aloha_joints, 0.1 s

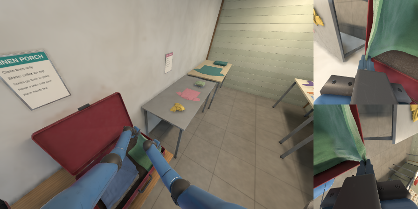R joints -33 26 58 -34 -74 -13, 605 -17 181, 45 -34 -82, 66 -49 57, 6. L joints 1 39 34 20 -41 -144, 752 177 177, 55 -22 -81, -59 59 -56, 4. Torso joints 840. Base. Head 0 38. Camera 118 0 1019, 79 0 -62, 0 -100 0
[0.019, 0.678, 0.600, 0.356, -0.719, -2.506, 0.04, -0.577, 0.455, 1.010, -0.590, -1.288, -0.232, 0.07, 0.840, 0.000, 0.000, 0.000, 0.002, 0.662]

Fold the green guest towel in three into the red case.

[0.020, 0.673, 0.610, 0.357, -0.722, -2.508, 0.02, -0.579, 0.453, 1.012, -0.597, -1.288, -0.227, 0.07, 0.840, 0.000, 0.000, 0.000, -0.001, 0.662]
